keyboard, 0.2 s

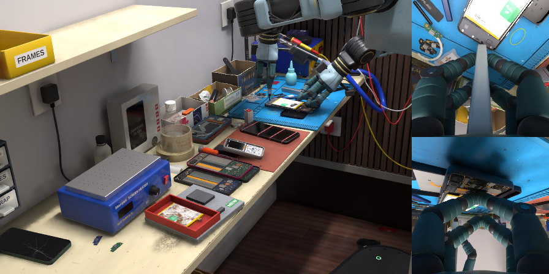R 273 605 1542, -71 70 6, -7 1 -100, 0, tips 17 -9 128, 19 1 126, -19 6 130, -19 -4 129. L 153 563 1609, -11 99 3, -2 2 -100, 7, tips 18 13 131, 19 -10 131, -19 -5 130, -19 5 130. Base. Camera 645, -2 42 91, 100 5 0

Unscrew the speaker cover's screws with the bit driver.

L> d1 f4 x7
